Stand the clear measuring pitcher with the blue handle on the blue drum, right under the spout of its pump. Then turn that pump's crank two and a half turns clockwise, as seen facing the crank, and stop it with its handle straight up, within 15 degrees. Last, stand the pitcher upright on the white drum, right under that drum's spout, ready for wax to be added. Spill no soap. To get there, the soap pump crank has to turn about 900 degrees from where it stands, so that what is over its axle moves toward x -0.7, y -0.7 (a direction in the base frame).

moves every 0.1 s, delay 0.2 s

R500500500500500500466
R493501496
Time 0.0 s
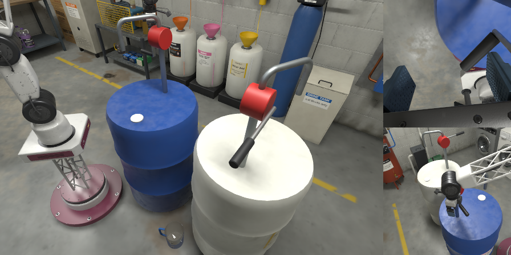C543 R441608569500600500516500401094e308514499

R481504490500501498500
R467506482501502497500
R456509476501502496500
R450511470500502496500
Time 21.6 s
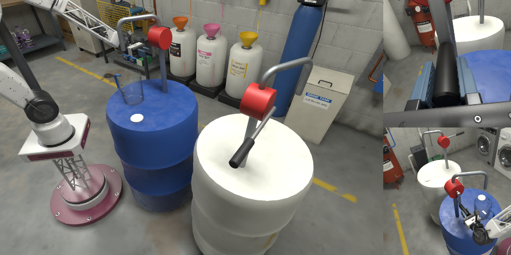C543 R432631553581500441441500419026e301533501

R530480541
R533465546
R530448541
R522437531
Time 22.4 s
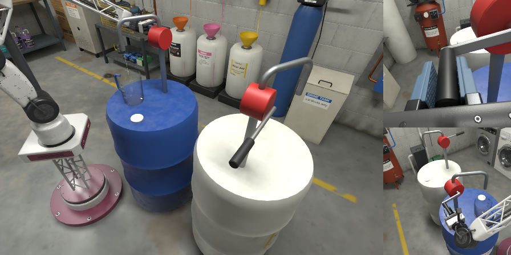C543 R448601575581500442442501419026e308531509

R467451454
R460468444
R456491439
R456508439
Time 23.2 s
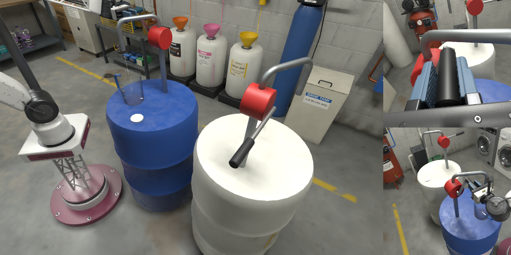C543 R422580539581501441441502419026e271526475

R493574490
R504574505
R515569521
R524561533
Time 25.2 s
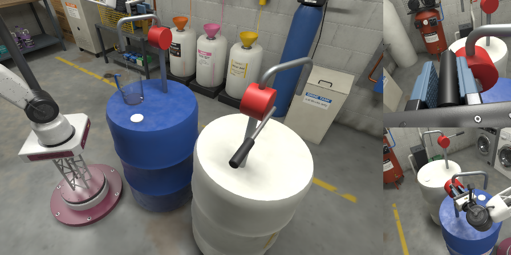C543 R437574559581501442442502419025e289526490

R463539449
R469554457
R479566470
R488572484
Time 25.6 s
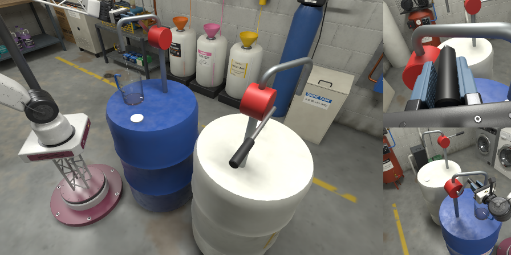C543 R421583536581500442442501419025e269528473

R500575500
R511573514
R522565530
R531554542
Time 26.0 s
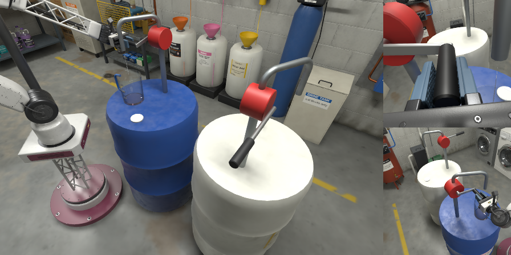C543 R417608531581500441441501419026e270532475

R537534551
R541517557
R542496558
R540478556
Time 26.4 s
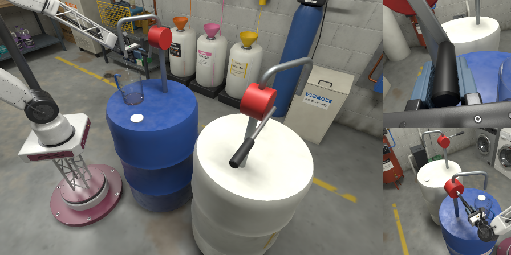C543 R430631549581500441441501419025e293535494

R535459549
R528445540
R518435526
R509428513
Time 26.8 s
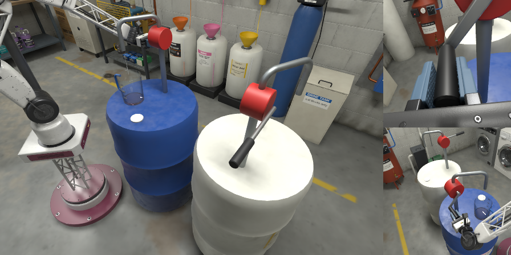C543 R445620570581500441441501419026e308536508

R497426496
R486429481
R474441465
R466455453
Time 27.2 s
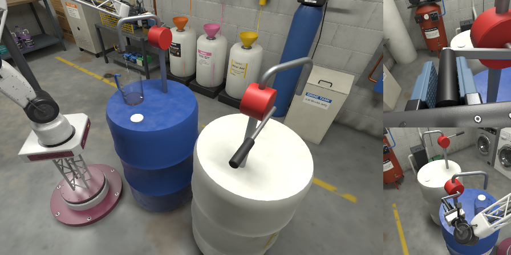C543 R448591574581500442442501419026e304531505

R465475451
R470491458
R481500473
R491503488
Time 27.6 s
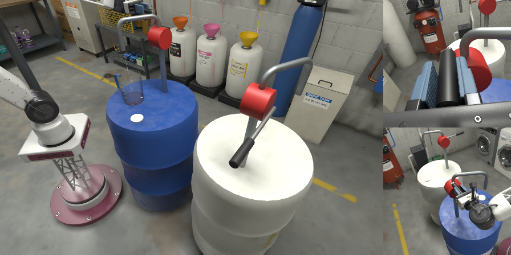C543 R435574557581501442442502419025e286527488

hold
hold
hold
R499503499499500501534
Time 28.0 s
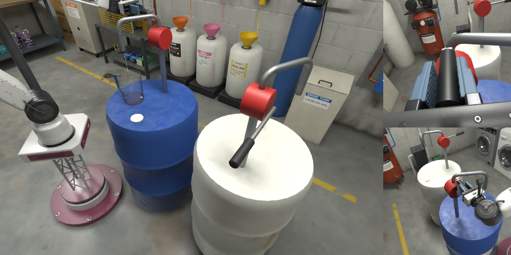C543 R432573553581500441441501419026e280527482

hold
hold
R500502499499500500500
R500502500
hold
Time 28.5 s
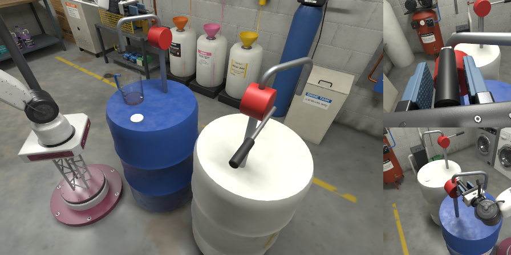C543 R432574552581500441441501419041e280527482

R496501503
R487500509
R474502515501499502500
R461507520503499504500
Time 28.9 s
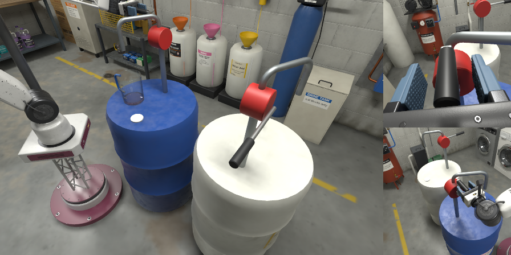C543 R431574553581500441441500419060e280527482

R453515518505499507500
R450525508509499513500
R452534495513498519500
R459539485515497522500
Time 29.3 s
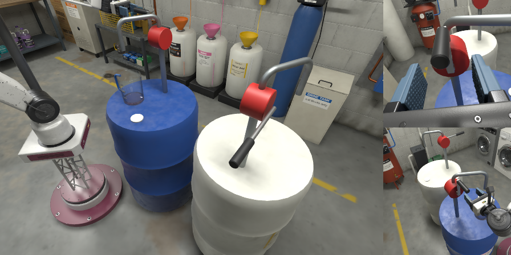C543 R416577560582507443443500418060e276527477

R465542478515497523500
R470542474515498524500
R473542472515498524500
R475542471515497524500
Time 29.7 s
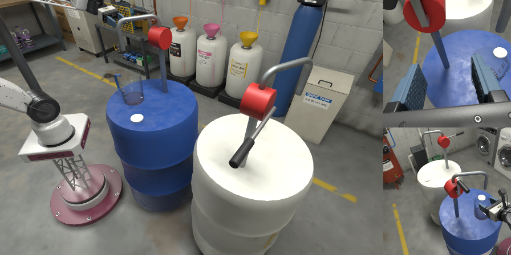C543 R399593555577540450446500416060e266529463

R475543470515497524500
R477544470514497524500
R480546469513498523500
R484548470512498521500
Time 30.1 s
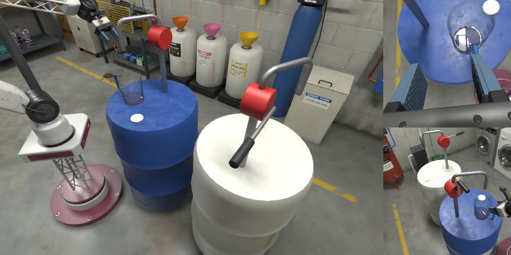C543 R388611543559573466450500414060e252532454

R490545474510498518500
R499538482506499511500
R504526490502500505500
R503513496
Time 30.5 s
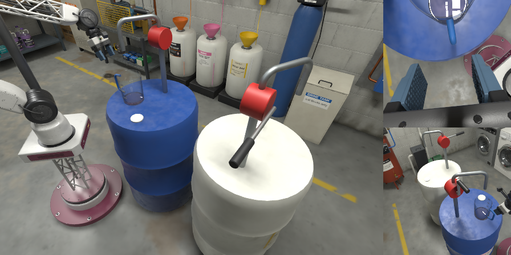C543 R381629532537591480452500412060e241533458

hold
R500500500500500500500
hold
R501500500
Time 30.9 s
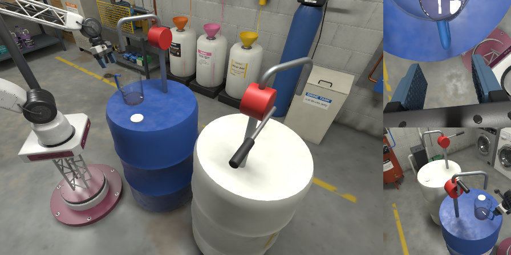C543 R382638528530594484453500412060e242533461

R504506498
R508515496
R513526494
R516533492
R517535491
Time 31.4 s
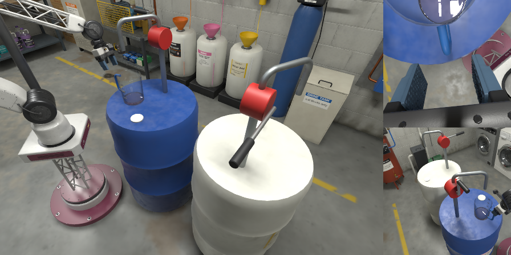C543 R384642527530594484453500412060e244532463

R516534492
R513529493
R509522495500499500460
R505512497500499500460
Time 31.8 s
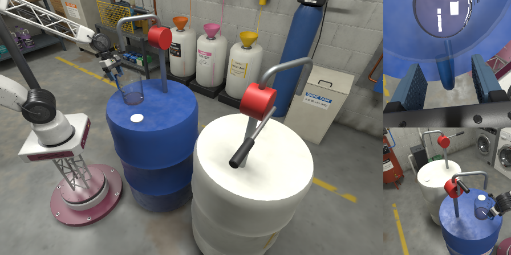C543 R391657523530594484453500412060e253531472

R502504499500500500460
hold
R500500500500500500460
R500500500500500500461
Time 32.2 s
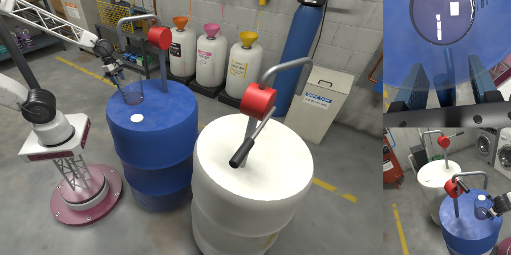C543 R393661522530594484453500412046e258531475

hold
hold
hold
R500494500
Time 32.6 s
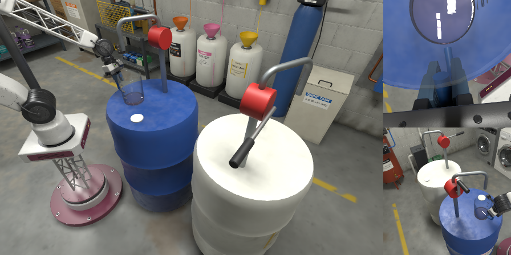C543 R393661522530594484453500412014e258531475

R500487500
R500482500
R500480500
R500485500
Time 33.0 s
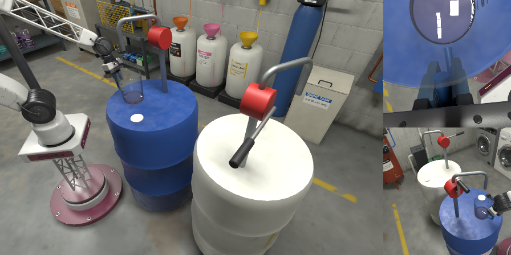C543 R393658522529594484453500412014e257531474

hold
hold
hold
R500497490499500498500
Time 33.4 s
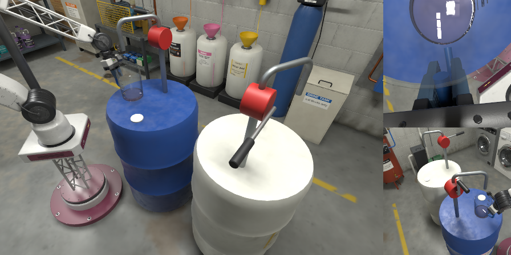C543 R393653522529594484453500412014e254530473

R502495479
R504493466
R507491458
R511490453
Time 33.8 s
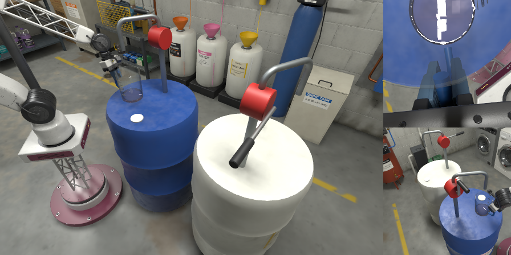C543 R394653516530594484453500412014e252531473

R515491452
R520492452
R526492452
R532493454
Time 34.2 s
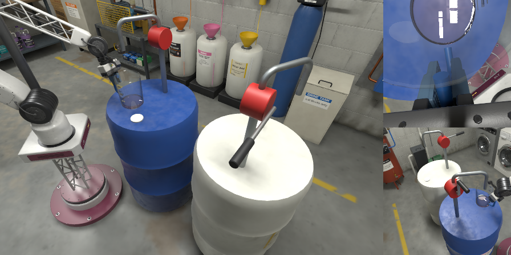C543 R399649497530594484453500412014e247530480

R538494456
R544495460
R548496464
R550497468499501499500
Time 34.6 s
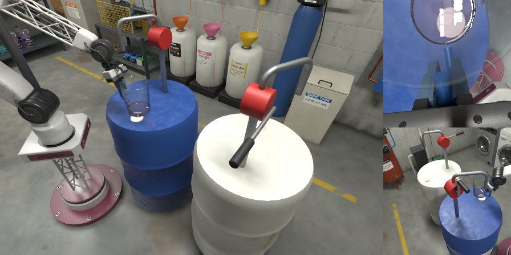C543 R413647478530594484453500412014e257527487

R552498470
R554498473
R555499476
R556499478500501499500
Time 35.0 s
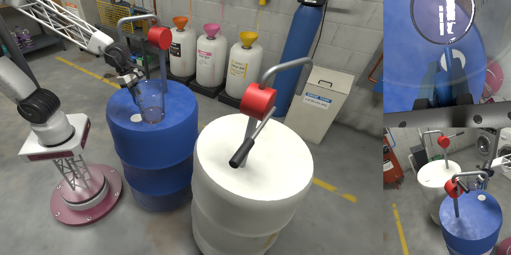C543 R434646464530594484453500412014e280525488

R557499480
R558500482499501499500
R558500483
R558500485
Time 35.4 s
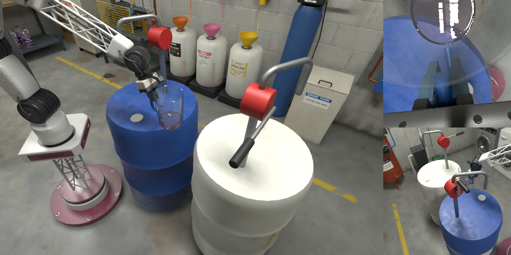C543 R458646455530594484452500413014e303525485

R559500486500501499500
R559501486
R559501486499501498500
R559500487499501498500
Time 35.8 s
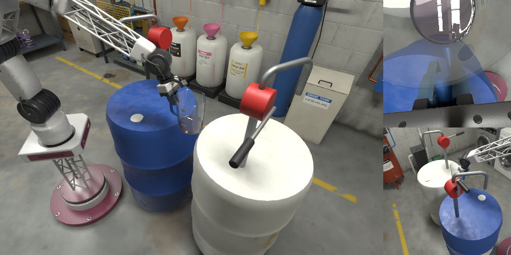C543 R482646448529594484450500413014e326529481

R559501487
R559501487499501499500
R559501487
R559501488500501499500
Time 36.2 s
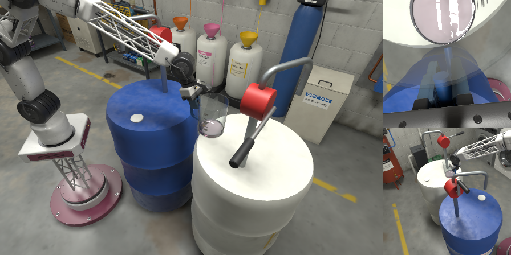C543 R503647443529594483450500414014e348535476

R559502488500501499500
R559502488
R559503488499501499500
R558502488
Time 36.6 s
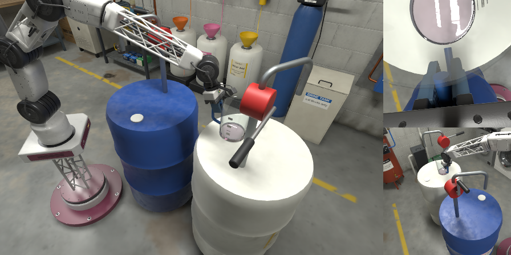C543 R531648437529594483448500414014e370545472

R557503489499501498500
R555504490499501498500e544541492
R553505490e543546492
R550507490500501499500e541549492
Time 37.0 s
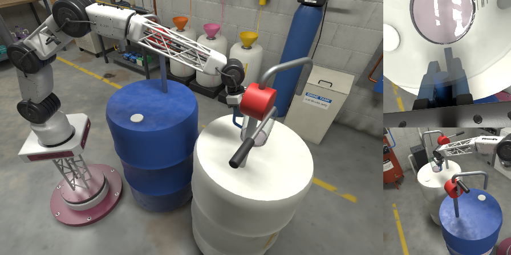C543 R555649432529594482447500415014e390558468

R546511491e539546493
R539515493
R525516496
R513516499
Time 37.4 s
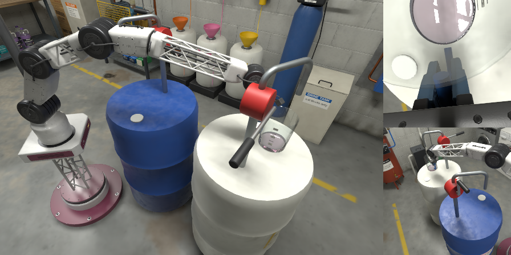C543 R575654427528594482446500416014e407578465

R505514500499501499500
R501511501
R500505501
hold
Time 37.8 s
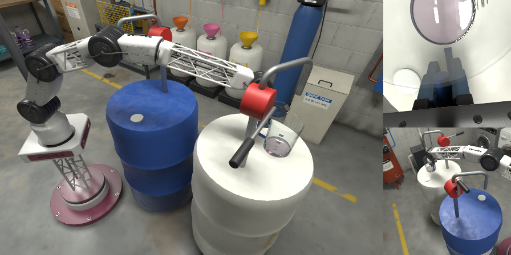C543 R580660426528594481445500416014e414586464

hold
hold
R500501500500500500540
R500501500500500500540
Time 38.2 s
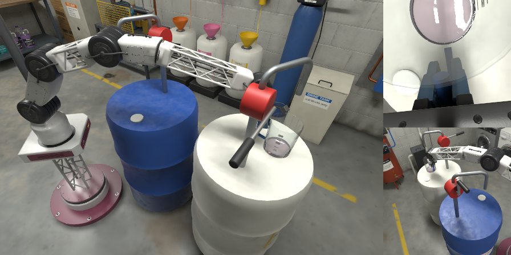C543 R580661427529594481445500416014e414586464

R500501500500500500540
R500501500500500500540
R500501500500500500540
R500501500500500500540
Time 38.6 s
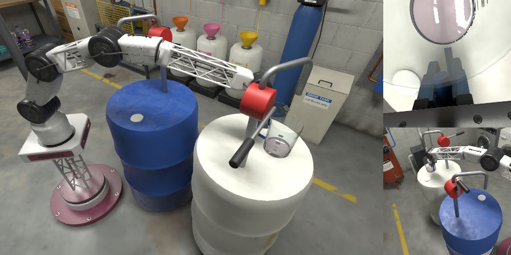C543 R580661427529594481445500416014e414586464

R500501500500500500538
hold
hold
hold
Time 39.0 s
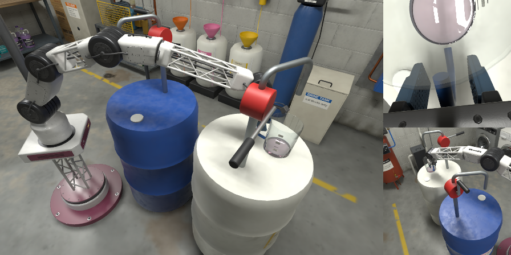C543 R580661427529594481445500416054e414586464

R498497501
R492488504
R486477509500500500534
R480468514
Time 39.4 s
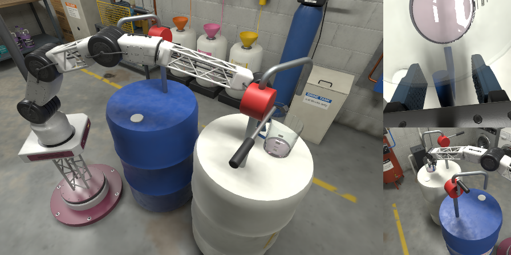C543 R579660427529594481445500416060e414586464

R474463517
R471461518
R470462519
R469465521
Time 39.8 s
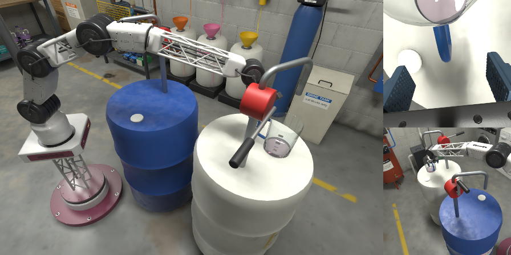C543 R570647433529594481445500416094e405575467

R470467520
R475473517
R481481512
R490491506
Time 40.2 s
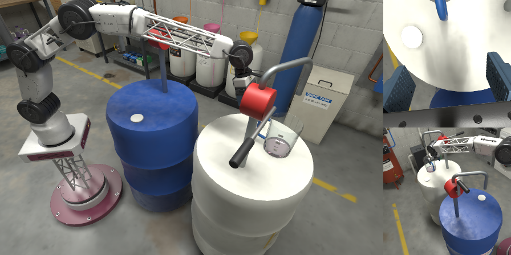C543 R557632441529594481445500416094e392561472

hold
hold
hold
hold
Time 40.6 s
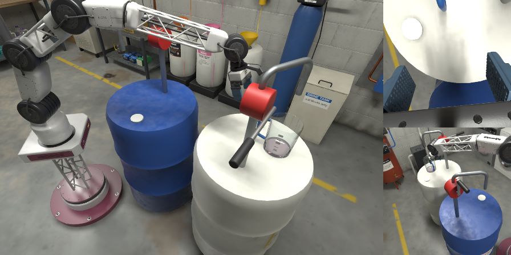C543 R554629444529594481445500416094e386557474

R500500500
hold
hold
hold
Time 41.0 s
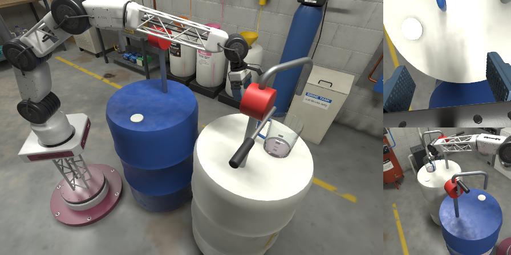C543 R554629444529594481445500416094e386557474

hold
hold
hold
hold
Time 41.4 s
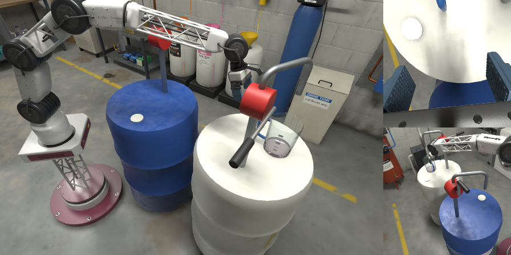C543 R554629444529594481445500416094e386557474

done
